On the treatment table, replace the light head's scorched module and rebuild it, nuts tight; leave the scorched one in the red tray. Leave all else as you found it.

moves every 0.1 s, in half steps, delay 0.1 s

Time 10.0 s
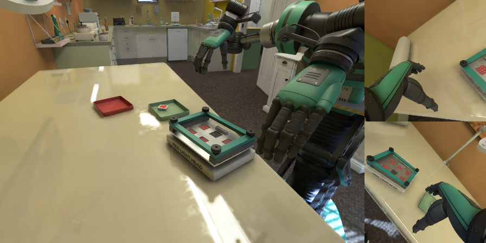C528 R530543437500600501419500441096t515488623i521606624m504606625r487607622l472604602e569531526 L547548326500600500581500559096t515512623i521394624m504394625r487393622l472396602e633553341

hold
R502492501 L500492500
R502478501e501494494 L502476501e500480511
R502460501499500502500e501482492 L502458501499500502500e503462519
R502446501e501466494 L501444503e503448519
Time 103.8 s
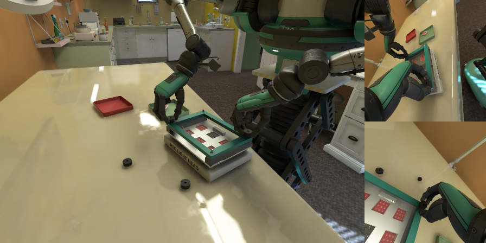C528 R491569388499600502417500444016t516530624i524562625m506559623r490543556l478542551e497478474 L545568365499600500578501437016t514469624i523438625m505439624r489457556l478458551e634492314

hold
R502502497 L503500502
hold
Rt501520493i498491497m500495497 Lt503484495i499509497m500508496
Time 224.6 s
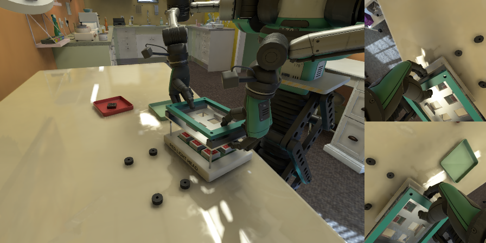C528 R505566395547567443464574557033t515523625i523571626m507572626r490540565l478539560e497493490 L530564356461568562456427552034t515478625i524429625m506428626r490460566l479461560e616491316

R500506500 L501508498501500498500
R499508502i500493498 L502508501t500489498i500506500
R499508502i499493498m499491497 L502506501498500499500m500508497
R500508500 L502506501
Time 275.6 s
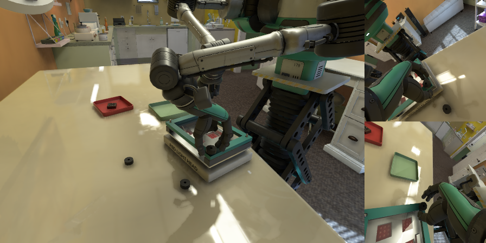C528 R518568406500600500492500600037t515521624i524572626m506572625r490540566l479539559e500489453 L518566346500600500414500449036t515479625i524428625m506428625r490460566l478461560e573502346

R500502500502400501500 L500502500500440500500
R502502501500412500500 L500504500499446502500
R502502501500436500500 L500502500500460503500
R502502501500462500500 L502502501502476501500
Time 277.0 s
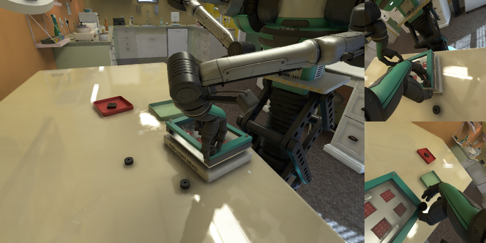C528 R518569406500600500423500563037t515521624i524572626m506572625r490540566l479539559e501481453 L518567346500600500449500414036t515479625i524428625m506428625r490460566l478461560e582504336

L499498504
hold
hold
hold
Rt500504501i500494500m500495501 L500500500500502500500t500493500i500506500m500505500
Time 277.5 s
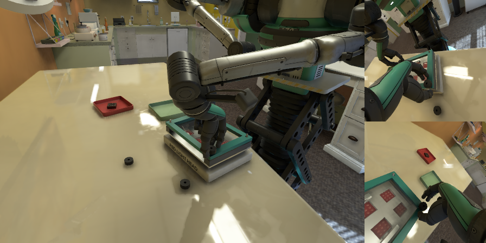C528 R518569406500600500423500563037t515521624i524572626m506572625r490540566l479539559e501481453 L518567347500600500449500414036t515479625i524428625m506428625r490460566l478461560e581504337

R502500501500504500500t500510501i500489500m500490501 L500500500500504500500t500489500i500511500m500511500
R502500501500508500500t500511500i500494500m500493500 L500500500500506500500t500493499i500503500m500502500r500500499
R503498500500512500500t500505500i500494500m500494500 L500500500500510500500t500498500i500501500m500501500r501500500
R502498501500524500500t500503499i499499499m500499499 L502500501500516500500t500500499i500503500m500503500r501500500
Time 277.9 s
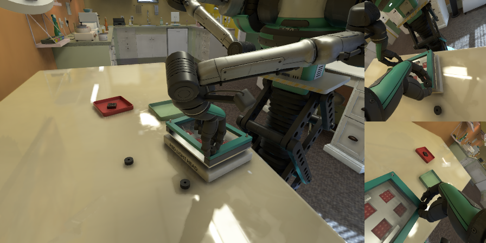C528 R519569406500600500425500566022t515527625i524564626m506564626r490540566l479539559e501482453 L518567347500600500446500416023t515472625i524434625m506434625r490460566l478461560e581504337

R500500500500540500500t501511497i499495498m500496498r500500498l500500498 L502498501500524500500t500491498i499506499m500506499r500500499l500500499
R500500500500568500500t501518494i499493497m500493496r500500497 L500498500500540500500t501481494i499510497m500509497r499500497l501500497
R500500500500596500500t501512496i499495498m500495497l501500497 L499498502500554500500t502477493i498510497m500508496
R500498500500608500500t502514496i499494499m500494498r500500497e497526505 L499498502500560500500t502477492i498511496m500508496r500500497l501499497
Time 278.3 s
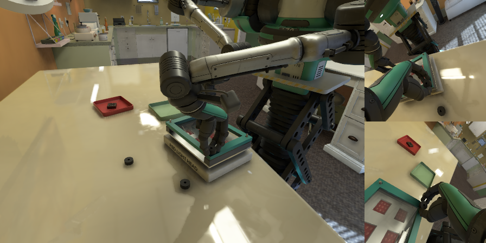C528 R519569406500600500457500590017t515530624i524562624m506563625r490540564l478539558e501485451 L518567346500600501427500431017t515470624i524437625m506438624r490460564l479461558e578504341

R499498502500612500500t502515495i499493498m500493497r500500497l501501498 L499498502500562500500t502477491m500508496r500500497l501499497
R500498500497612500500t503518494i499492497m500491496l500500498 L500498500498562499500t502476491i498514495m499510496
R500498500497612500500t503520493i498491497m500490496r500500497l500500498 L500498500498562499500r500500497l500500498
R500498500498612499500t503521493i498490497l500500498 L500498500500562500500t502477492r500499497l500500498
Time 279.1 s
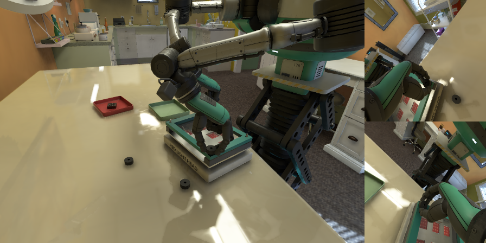C528 R519569406500600500594500535016t515531624i524561625m505561624r490541558l478541552e497494468 L518567347500600500401500517016t515468624i523437625m505438624r490459558l479460552e572500347

R502496501498612499500 L500498500500570500500r500499499l500499499
R502498501498612499500 L500498500500580500500
R503498500497610500500t503523492r500502499 L502498501500592500500
R503498500499604502500 L502498501500594500500r499499499
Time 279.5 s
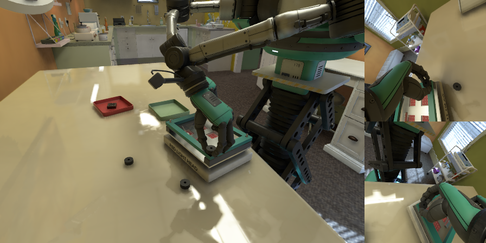C528 R518569406500600501589500454016t515531624i524561625m506561625r490542556l478541551e497493489 L518567347500600500426500567016t515469624i523437625m505438624r490458557l478458551e574493343

R502498501499596502500 L500498500501592498500
R503496500498580499500t503521493m500490496 L499498502501594498500
R503496500497560498500 L500498503502600501500
R504496498497536500500t503519494i498490497m500491496 L500498503502606501500
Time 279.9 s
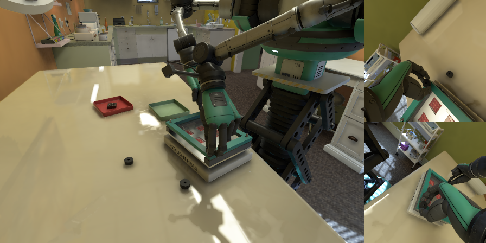C528 R518569406500600501543501410016t515530624i524561625m506561625r490543556l478541551e500489503 L518567346500600499488501599016t515469624i523437625m505438624r490458556l478458551e581486336

Ri498491497 L502498504503608500500
R503496500499502502500t503519494m500492496 L502498504503606500500
Rt504518494i498492497m500493497 L501498506502606501500
L503498507502590501500
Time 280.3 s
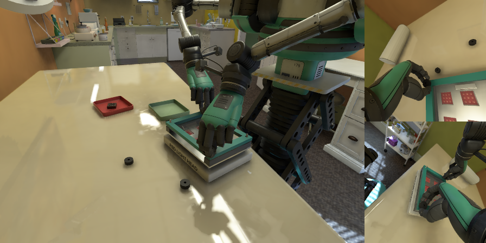C528 R518569406500600500532500405016t515530624i524560625m506561625r490543556l478541551e501488505 L518567346501600500563500578016t514468624i523437625m505438624r490458556l478458551e594479326

Rt503517495i498493498 L503498507502564501500e549508476
Rt503519494i498492497 L500498507502536501500
Rt503520494i498491497 L501498506502514501500t503479493
hold
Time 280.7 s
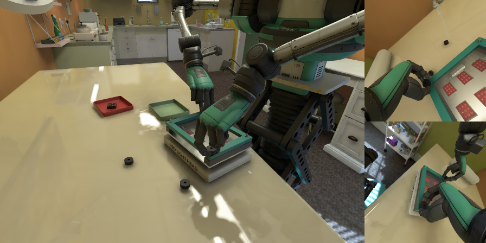C528 R518569406500600500532500405017t515529624i523561625m505561625r490543556l478541551e501489505 L518567346500600499589501546016t514468624i523437625m505437625r490458556l478458551e605479320

hold
R503496500500500500500t502514496i499493498m500495498 L501496506t503485495i499509497m501507497
R503494500t500504499i500498499m500498499 L499494504501494498500t501495499i500503499m500502499
Rt500499500i500501500m500501500 L500494503501492498500t500501500i500499500m500499500
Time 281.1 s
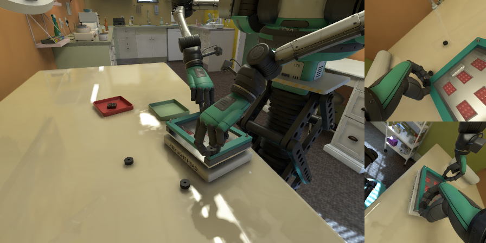C528 R518569406500600500532500405017t515529624i523561625m505561625r490543556l478541551e501489505 L518567346500600499589501545016t513468624i524437625m506437625r490458556l478458551e606479320

R503492502t500499500i500502500m500502500 L499492502500488500500t500501500i500499500
Rt500499500i500502500m500502500 L497492500500474500500t501502500i499498500m500499500
R500494503t500499500i500503500m500502500 L498496499500456500500t501502500i500498500m500499500
Rt500495500i500507500m500507500r500499502l500499501 L498500496500428500500t501507500i500494500m500494500r500501502l500501501
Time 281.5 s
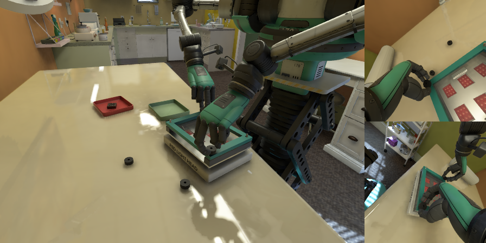C528 R519568406500600500532500405022t515527625i523563625m505564625r490543556l478541551e501488505 L518566346500600499582500557021t513471624i523435625m505434625r490458556l478458551e604479321

R500500500500496500500t500494500i500509501m500509500r500498504l500499504 L498500496500404500500t501508500i500494500m500492500r500500504l501502503
R500500500500482500500m501507500r500497505l500499503 L497500498498394499500i500495500m501494500r500501503l501502505
R497500500500464500500i500504500r500499506l501499505 L498500499498392499500t501503500m501498500r500501506l500500504
R497500500502440501500e491528474 L498500499498392499500l500501503
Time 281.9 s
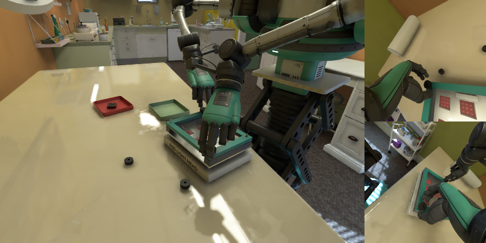C528 R519568406500600500541500409036t515521625i523572626m506572625r490541560l478540554e501488505 L518566346500600500527500596036t514479624i523428625m506427625r490458560l479460555e592483327

R500500500500418500500r500500504l500500503 L500500497498392499500r500501505l500500502
R501500498500404500500l500500502 L501500498498392499500r500500502
R500500497499398502500r500500502l500500502 L501502498500392500500r500500502l501500502
R500500497500396500500r500500502 L498500499500398500500
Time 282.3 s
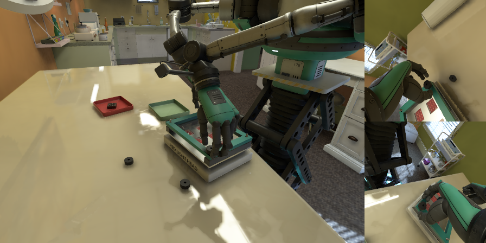C528 R519568406500600500586500449037t515521625i523572625m506572625r490540565l478540558e498494496 L518566346500600500449500586036t515479624i523428625m506428625r490460565l478460557e579490337

R500500500500396500500 L501500498498406499500
R500500500500398500500e497496407 L503500500498418499500l500500501e475512532
R499500502500398503500l501499501 L501500498500428500500
R499500502500396503500e506486414 L498498499499432502500
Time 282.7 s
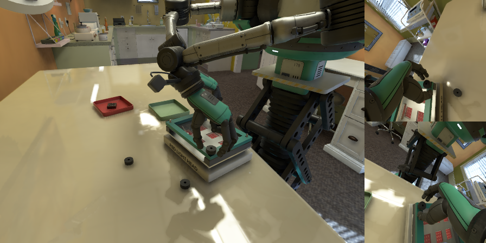C528 R519568406501600499597499523037t515521625i523572625m506572625r490540566l478540559e496495477 L518566346501600500407501536036t515479624i523428625m506428625r490460566l479461559e573497345

R498500499500396503500 L501498498500434500500
R497500500500398503500 L501498498500436500500
R497500500500398503500e514480442 L500500500499438502500
R499500502500398503500 L502500501499438502500
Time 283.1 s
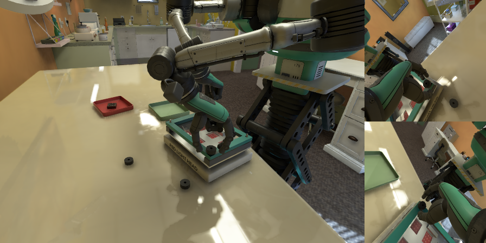C528 R519568406501600499554500584037t515521625i523572625m506572625r490540566l479539560e498493461 L518566346501600500401501487036t515479624i523428625m506428625r490460566l478461559e571500348

R499500502500396503500e513470460 L502500501500436500500
R499502502500396503500 L502502501500436500500
R499502502500398503500e509466480 L501502498499436502500
R500502500500400503500 L500502500499438502500
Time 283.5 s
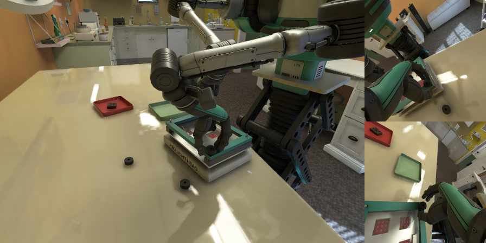C528 R519568406501600500480500598037t515521625i523572625m506572625r490540566l479539560e500488452 L518566346500600500418500443036t515479624i523428625m506428625r490460566l478461559e573502346

R500502500500402500500 L502502501500440500500
R502504501500422500500 L502502501502452501500
R500504503500448500500 L500502500502466501500
R500502500500474500500 L500502500500482500500
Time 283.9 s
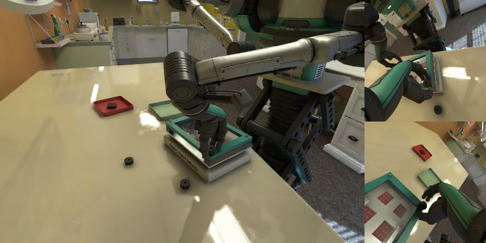C528 R519569406500600500426500567037t515521625i523572625m506572625r490540566l479539560e501482452 L518567346500600501446501416036t515479624i523428625m506428625r490460566l478461559e580504338

hold
hold
R500498500500502500500t500503500i500499500m500498500 L502500501500502500500t500498500i500502500m500502500
R502498501500504500500t500509500i500493500m500493500 L500500503500504500500t500492500i500508500m500508500
R502500501500506500500t500506500i500494501m500495501 L500498503500508500500t500497500i500503500m500502500
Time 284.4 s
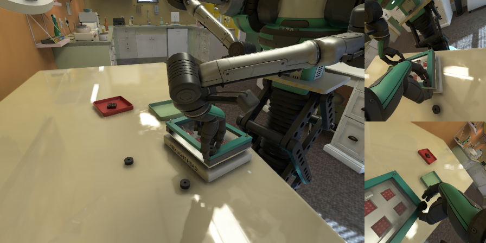C528 R519569406500600500421500562036t515521625i523572625m506572625r490540566l479539560e501481453 L518567346500600500450501413036t515479624i523428625m506428625r490460566l478461559e581504337

R500500500500512500500t500507498i500497499m500497499r500500499l500500499 L500498503500510500500t501492499i500503499m500503499r500500499l501500499
R500500500500524500500t500502500i500499500m500498500l500501500 L500500503500516500500t500499500i500502500m500502500r500501500l501500500
R500500500500542500500t500499500i500497500m500497500 L500500503500524500500t500497500i500504500m500505500
R498500499500570500500t501509498i500494499m500495499r500500499l500500499 L500500500500540500500t500502500r500500501l500500501
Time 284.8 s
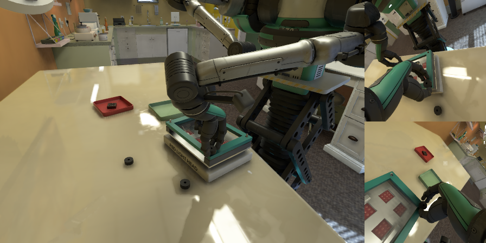C528 R519569406500600500428500569024t515528624i523567625m506567625r490540566l479539559e501482452 L518567347500600501444501417024t515472624i523433625m506433625r490460565l479461559e580504338

R498500499500596500500t502519494i499490497m499492496r500500497l500500497 L500500500500552500500t500499500i500501500m500501500
R499500502500608500500t503525491i499489496m499490495e497526505 L499498502500560500500t501489497i499504498m500504498r500499498l500500499
R499498502500612500500t503522492r500500497l501500497 L500498500500562500500t502479494i499509497m500508496r500500497l500500497
R500498503500614500500t503523492m500490496r500500497l501501498 L500498500500562500500t502475491i499512496m500511495l501500497
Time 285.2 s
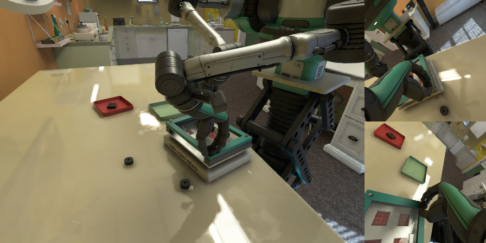C528 R519569405500600500484500599017t515530623i523562624m506563624r490540563l479539557e501488451 L518567347500600501418500442020t515471624i523436625m506436625r490460566l479461559e575503344

R500498503498614499500i498490497l501501498 L500498503498562499500t502477492r500500497
R500496503498612499500r500500497l500500498 L500498503498562499500m499511496r500500497l501499498
R502498501500612500500l500500498 L502498501500562500500l501500498
R502498501500614500500r499500497l500500498e486504576 L502498501500562500500t501478492r500500497l500500498
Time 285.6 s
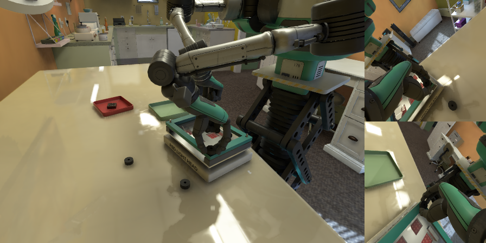C528 R519569406500600500563500578017t515531624i524562624m506563624r491540560l479540555e498492460 L518568347500600500401500485016t516469624i524438624m507437624r490460562l479460556e572501348

R503498500498614499500 L502498501500560500500l500500498
R503498500497612500500r500501498l500501498 L500498500500564500500
R503496500497612500500t502519494i499492498m500491497 L500498500500568500500r500499497l500499498e509472484
R503496500498612499500t501515495i499494498m500494498 L502498501500580500500t501481493i498509497m500510496l500499498
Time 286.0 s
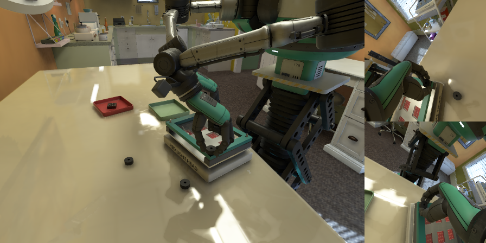C528 R518569406499600501600501505017t515531624i523562624m506563624r490540558l479540552e496493478 L518568347500600500405500532016t516469624i524438624m506437625r490460560l479460554e573498346

R503498500498610499500r499501499l500501499 L502498501501590498500t502478492i498511497m500511495
R503498500498602499500t501518494i499493498m499492497 L502498501501592498500r500499499l500499499
R503498500498594499500t502520493i498491497m499491496r499501499e517474563 L502498501502590501500l500499499
R503498500498580499500t502523492i498490497m499490496r500502499 L502498501502592501500r500499499
